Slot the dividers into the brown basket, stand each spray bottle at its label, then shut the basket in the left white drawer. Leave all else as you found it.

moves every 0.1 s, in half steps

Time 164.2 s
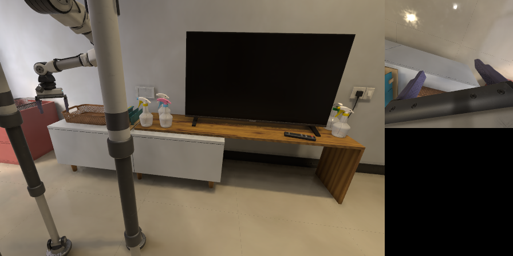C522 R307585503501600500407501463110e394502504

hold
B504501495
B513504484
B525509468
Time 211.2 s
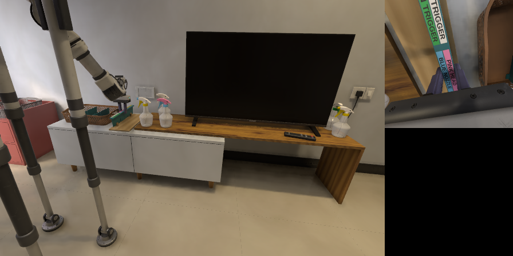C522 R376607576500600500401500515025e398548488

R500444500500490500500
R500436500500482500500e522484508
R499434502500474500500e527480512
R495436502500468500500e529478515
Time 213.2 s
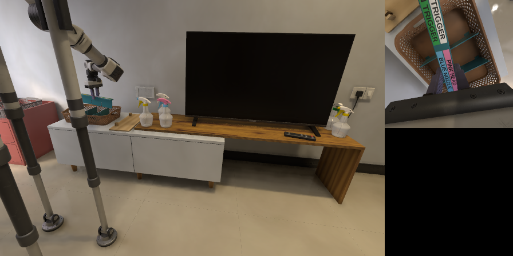C522 R324585587500600500457500410025e387528522

R451516511500464500500
R465524508500468500500
R483524504500476500500
R494520500502486501500
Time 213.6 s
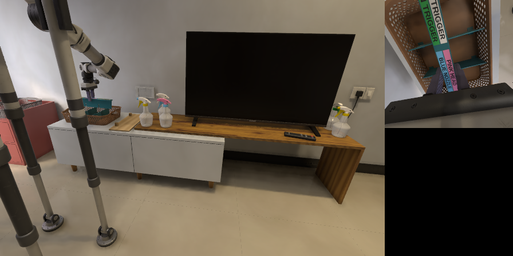C522 R317590588500600500480500402025e381526525

R500510500502494501500
R500504500
hold
hold
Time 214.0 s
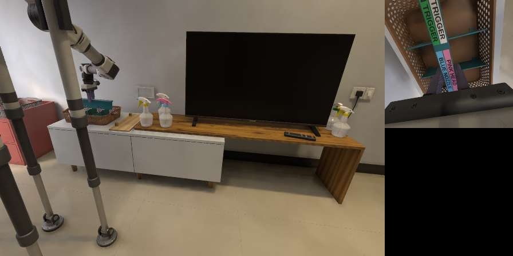C522 R317591588500600500482500402025e381527525

R500506500
R498514499
R498526499
R498534499500498500500
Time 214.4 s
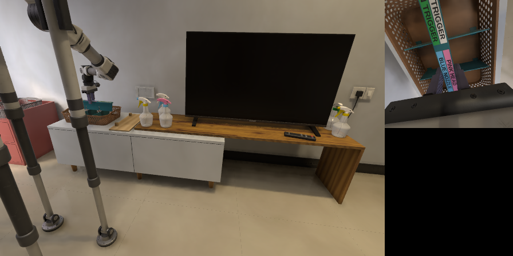C522 R316595588500600500482500402025e381528525

R498536499
R498536499
R500538500e492504499
R500538500
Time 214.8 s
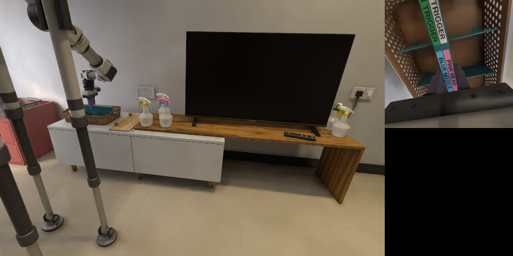C522 R316603588500600500483500401025e378530524

R500538500
R500540500
R500534500
R500526500
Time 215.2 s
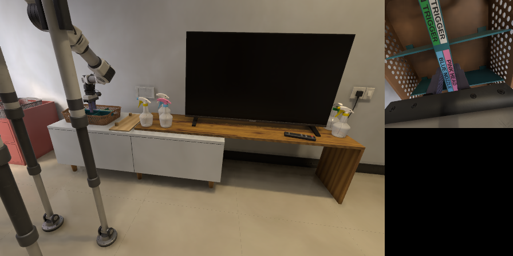C522 R316611588500600500483500401025e376531523

R500518500
R500510500
hold
hold
R500502500
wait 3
R500500500
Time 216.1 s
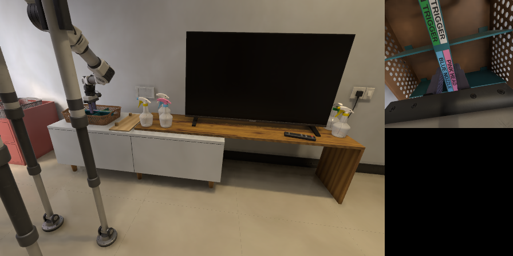C522 R316612588500600500483500401025e375531523

hold
hold
hold
R500500500500500500520
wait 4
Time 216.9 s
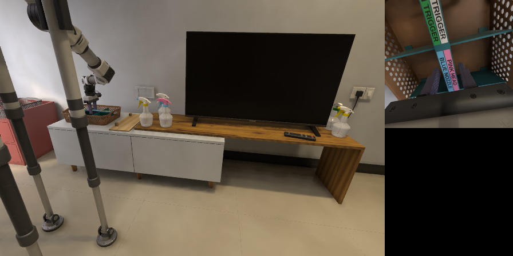C522 R316612588500600500483500401046e375531523

hold
hold
hold
hold
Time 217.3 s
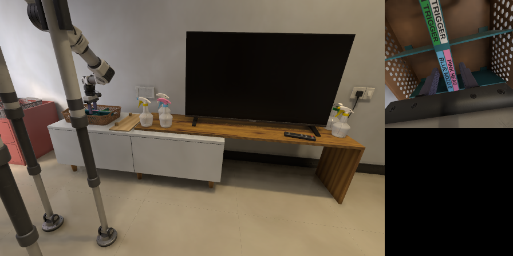C522 R316612588500600500483500401045e375531523

hold
R501496498
R506478496
R515460493500500500505
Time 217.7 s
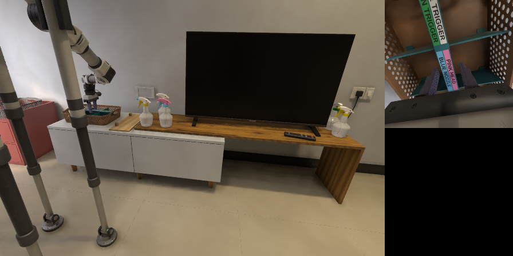C522 R317609588500600500483500401045e377531523

R537448488
R556444481
R576446473
R589448467e582502458
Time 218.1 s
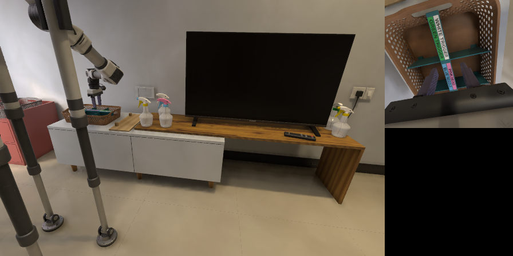C522 R330597583500600501483501401050e389532517

R596452466e581498454
R599452464e577496450
R597452464e571496448
R597454464e566492448
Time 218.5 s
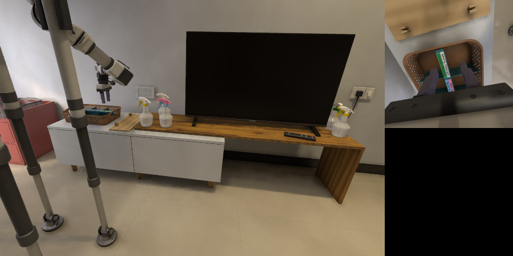C522 R350587576500600501483501401050e406532506

R596454466
R596452466
R598452466
R598452466498502499500
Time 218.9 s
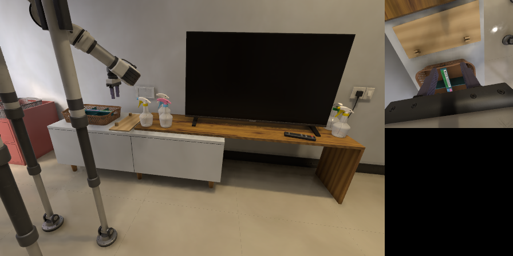C522 R371577569499600501483501401050e418530494

R596452466e556470448
R594452465e567448452
R596452466e562446448
R596456466
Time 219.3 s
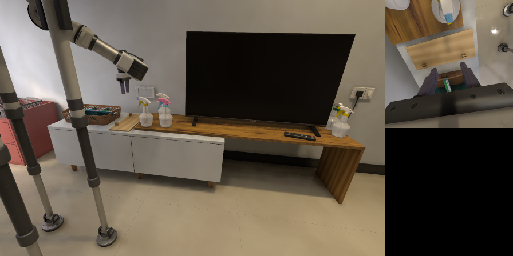C522 R391567562500600500482500402050e431521483

R599464464e545454442
R599474464e548446441
R603484464e536456437
R601492463e522476436
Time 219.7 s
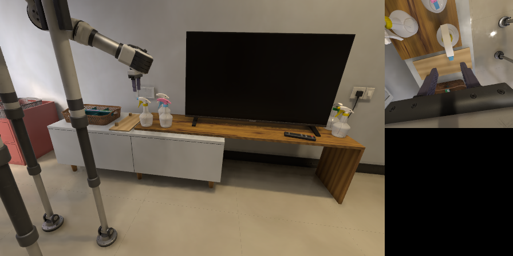C522 R412562554499600500482500402050e440512470

R594498465e515482442
R581500471e509490452
R559500479e505492470
R537500488
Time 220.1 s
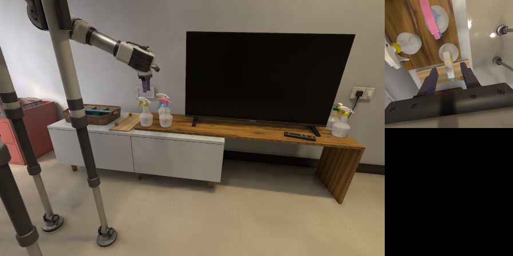C522 R427562548499600500482500402050e442509459

R517500494
hold
hold
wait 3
R499500502
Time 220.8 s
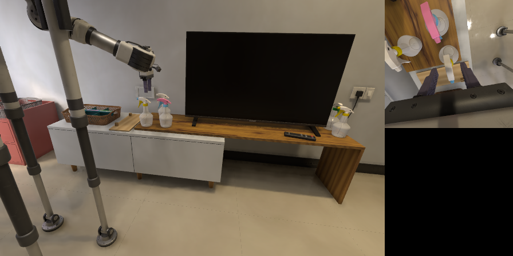C522 R429562548500600500482500402050e442509458

hold
hold
R499500502
R494508504
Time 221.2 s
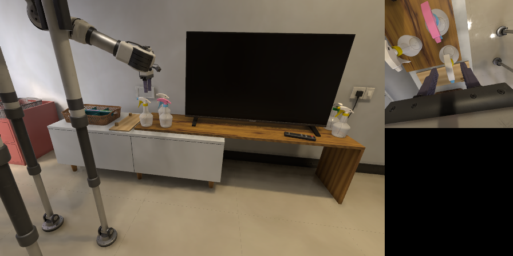C522 R428562548500600500482500402050e442509459

R487518506
R482532508
R479544511
R479554509
